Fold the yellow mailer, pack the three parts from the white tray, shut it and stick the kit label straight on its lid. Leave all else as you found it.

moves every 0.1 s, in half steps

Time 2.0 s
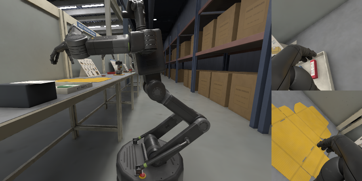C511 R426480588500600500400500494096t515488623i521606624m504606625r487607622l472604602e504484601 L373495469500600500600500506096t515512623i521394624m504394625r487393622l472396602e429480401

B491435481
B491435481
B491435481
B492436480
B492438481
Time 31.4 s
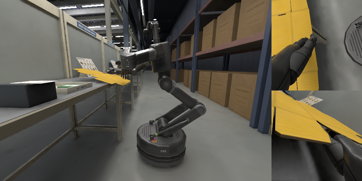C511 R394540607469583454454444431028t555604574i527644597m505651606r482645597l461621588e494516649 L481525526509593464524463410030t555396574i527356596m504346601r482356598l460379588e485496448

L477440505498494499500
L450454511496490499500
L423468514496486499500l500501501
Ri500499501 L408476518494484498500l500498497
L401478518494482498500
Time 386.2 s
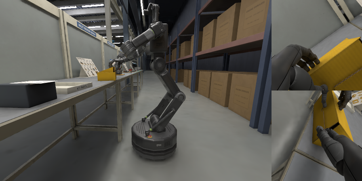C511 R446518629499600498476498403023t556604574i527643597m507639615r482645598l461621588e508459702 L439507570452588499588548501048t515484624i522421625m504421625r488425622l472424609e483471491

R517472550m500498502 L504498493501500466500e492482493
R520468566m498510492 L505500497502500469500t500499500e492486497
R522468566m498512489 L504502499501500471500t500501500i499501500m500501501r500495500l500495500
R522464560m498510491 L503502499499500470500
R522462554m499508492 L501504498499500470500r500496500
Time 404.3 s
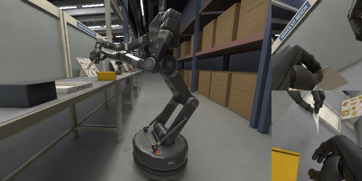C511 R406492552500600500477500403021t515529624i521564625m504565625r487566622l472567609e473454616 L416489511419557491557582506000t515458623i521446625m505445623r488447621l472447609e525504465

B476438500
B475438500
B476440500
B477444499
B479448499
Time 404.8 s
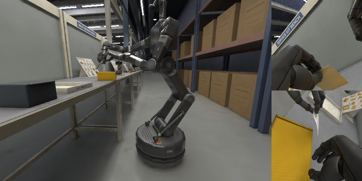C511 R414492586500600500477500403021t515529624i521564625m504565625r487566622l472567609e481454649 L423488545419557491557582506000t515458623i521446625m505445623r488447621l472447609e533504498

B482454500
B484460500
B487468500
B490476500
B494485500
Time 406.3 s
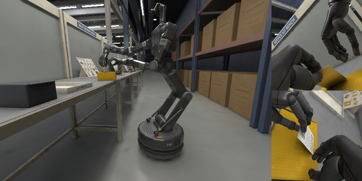C511 R414500588500600500475500403021t515529624i521564625m504565625r487566622l472567609e481457655 L430499570419558492557582510000t515458623i521446625m505445623r488447621l472447609e541506524

R501518435 L525528502
R502516437 L521528501
R505516441 L515526499
R506520449 L513526500
R506526458 L511522499
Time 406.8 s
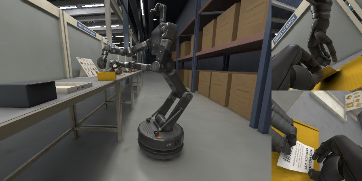C511 R414505573500600500475500403021t515529624i521564625m504565625r487566622l472567609e479459643 L434507571419558492557582510000t515458623i521446625m505445623r488447621l472447609e546507523

R506528470 L509518499
R504530480e500506481 L508514501
R503528491
R501524498
R502514501
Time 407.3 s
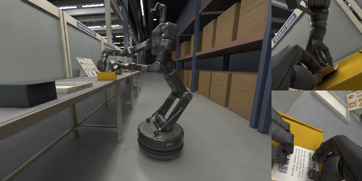C511 R415512568500600500475500403021t515529624i521564625m504565625r487566622l472567609e479460639 L435510571419558492557582510000t515458623i521446625m505445623r488447621l472447609e547507523

R504514501i500502500
hold
hold
hold
Ri500502501
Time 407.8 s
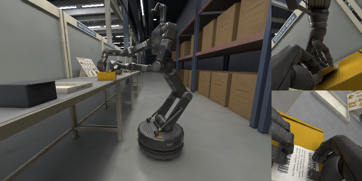C511 R415512568499600500475500403021t515528624i521564625m504565625r487566622l472567609e479460639 L436510571419558492557582510000t515458623i521446625m505445623r488447621l472447609e547507523

Rm499500501
Rt500501500
Ri500503501
Rm500500501
Rt500502500i500504501
hold
Rm500501501 Lt500497499i500503499m500501500
Ri500504501 Lt501500500i500501500m500501500
L500500500t500501500i500499500m500499500r500499500l500499500
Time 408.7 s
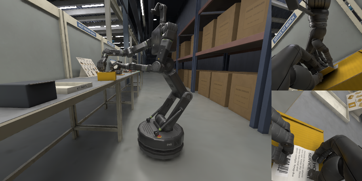C511 R415512568499600500475500403021t515528625i521564625m504564625r487566622l472567609e479460639 L436510571419558492557582510000t515458623i521446625m505445624r488447621l472447609e547507523

Rt499502500i500504501 Lt500502500i500498500m500498500r500498500l500498500
Lt500502500i500497500m500497500r500497500l500497500
Rt499503500 Lt500503500i500497500m500496500r500496500l500496500
Ri500504501 Lt500511501i500491500m500491501r500491500l500491500
Rm501501501 Lt501513501i500491500r500490501l500492500
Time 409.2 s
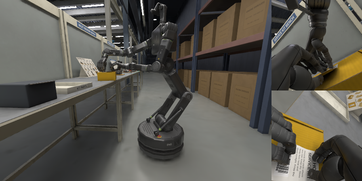C511 R415512568499600500475500403021t515529625i521565626m504565625r487566622l472567609e479460639 L436510571419558492557582510012t515466624i521440625m505438624r488440621l472440609e547507523

Lt501514500m499495501l500492500
Rt499502499 Lt501510500l500494500
hold
Lt500506501
Lm500499501
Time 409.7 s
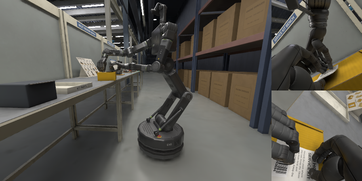C511 R415512568499600499475499403018t514531624i521564625m505564625r487566622l472567609e479460639 L435510571418557492557582510024t515473623i521434625m504435625r488434622l472432609e547507523

Rt501499500
Rt501498500m499503500
hold
Lt500504501
Rm500502501 L503500499
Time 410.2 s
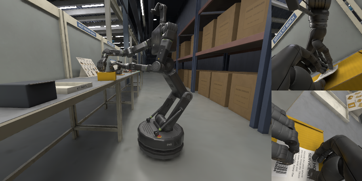C511 R415512568499600499475499403021t515529624i521564625m504566625r487566622l472567609e479461639 L436510571419557492557582510025t515474624i521434625m504434626r488434622l472432609e547507523

Rm500501501 L509496499t500503501
Ri501505500 L515492499
L523492501t500501501
Rm500500501 L527492501t500499501e513506492
L529496501t500496500
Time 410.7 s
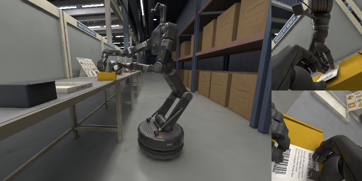C511 R415512568499600499475499403022t515529624i522567625m504566625r487566622l472567609e479461639 L440509572419558492557582510027t515476625i521434625m504434626r488434622l472432609e550508522

Rt500505499i499497500m500499500 L530496499
Rt501510497i499494499m500498499 L533484503t500497499
R503512503t501514496i499492498m500497499 L533476503
Rt501510497 L523480501
Rt500504499
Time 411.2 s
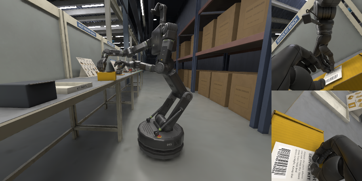C511 R415513568499600499475499403005t516542620i521561623m504563624r487566622l472567609e479461639 L448505572419558492557582510023t515472624i521434625m504434626r488434622l472432609e555510521

Rt499488504i500503502m500502502
Ri501506502m500503502 L500500500
Ri501507503
R503506503t499493501i501507502m500503502 L502494482
R503498503t499493501m500503502 L506484449
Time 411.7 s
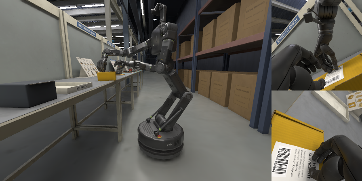C511 R415512568499600500475499403019t515530624i521564625m504565625r487566622l472567609e479461639 L448504570419558492557582510023t515472624i521434625m504434626r488434622l472432609e555510521

R508492503t499494501i500506502 L511476423
R513488500t500499500 L512470415e518494432
R519488500i500499500 L513470416e517490430
R525492502i500496499m500499499 L513470416e517488430
R527496503t500501500 L515472418e519486430
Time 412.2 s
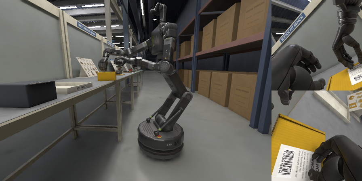C511 R419511569500600500475500403023t515528624i521566626m504566626r487566622l472567609e480461643 L451498549419558492557582510023t515472624i521434625m504434626r488434622l472432609e560508504

R527496503 L513470418e519482430
R527496503 L511470417e519478430
R527498503 L512472420e518474432
R523506501 L510478440e515478448
R515518501 L506488470e508488475
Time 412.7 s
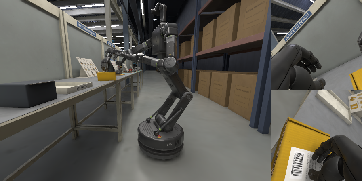C511 R424511569500600501475500403022t515529624i521565626m504565625r487566622l472567609e482463648 L453491530419558492557582510023t515472624i521434625m504434626r488434622l472432609e565502487

R514514503 Le502498494
R520492504
R536484506
R551484505
R549502504
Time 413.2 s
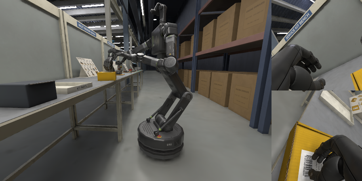C511 R433510570500600500475500403021t515529624i521565626m504565625r487566622l472567609e484465654 L453491530419558492557582510023t515472624i521434625m504434626r488434622l472432609e565502486

R528520503
R510508501
R502470501
R502454501e489476507
R502468501
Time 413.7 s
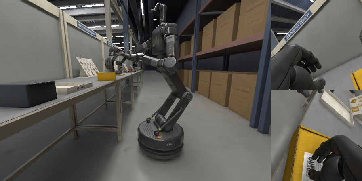C511 R435507570500600500475500403021t515529624i521565626m504565625r487566622l472567609e484464656 L453491530419558492557582510023t515472624i521434625m504434626r488434622l472432609e565502486

hold
hold
R500498500
R500496506t500497500i500503500m500503500r500502500l500503500
R504484539t500492500i500509500m500508500r500508500l500509500
R506474576t500487500i500514500m500513500r500513500l500514500
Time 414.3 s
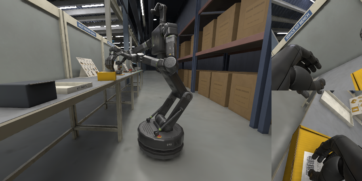C511 R435506573500600500475500403027t515526624i521568626m504568625r487568622l472570609e484463659 L453491530419558492557582510023t515472624i521434625m504434626r488434622l472432609e565502486

R507468597t500487500i500513500m500512500r500511500l500513500
R509468598r500508500 L503498503
R509466600
R509466598
R510468596
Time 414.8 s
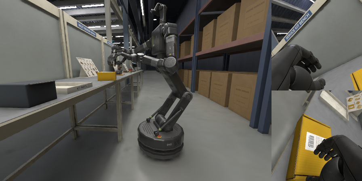C511 R437498598499600500475500403052t515513624i521580626m504580625r487581622l472583609e493459678 L453491530419558492557582510023t515472624i521434625m504434626r488434622l472432609e565502486

R507468597e537470561
R507466597
R506468589
R506480557
R504492520
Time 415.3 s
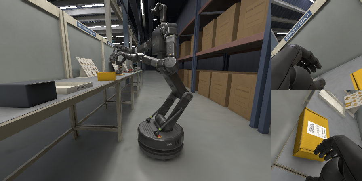C511 R438491621499600500475500403052t515513624i521581626m504580625r487581622l472583609e502452691 L453491530419558492557582510023t515472624i521434625m504434626r488434622l472432609e566502486

hold
hold
hold
hold
hold
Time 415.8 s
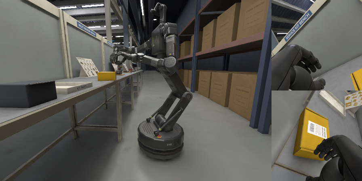C511 R438491621500600500475500403052t515513624i521581626m504580625r487581622l472583609e502452691 L453491530419558492557582510023t515472624i521434625m504434626r488434622l472432609e565502486

hold
hold
hold
hold
hold
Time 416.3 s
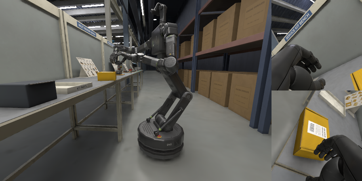C511 R438491621500600500475500403052t515513624i521581626m504580625r487581622l472583609e502452691 L453491530419558492557582510023t515472624i521434625m504434626r488434622l472432609e565502486

done
